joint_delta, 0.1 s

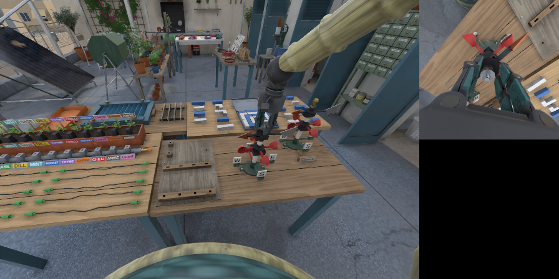R joints 156 15 11 114 -24 -48 72, 661 -228 286, 0 1 -100, 78 62 0, 36. Torso joints 607. Base. Camera 134 0 677, 75 0 -66, 1 -100 0

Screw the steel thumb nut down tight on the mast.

R485560550498415465299500 B500500500
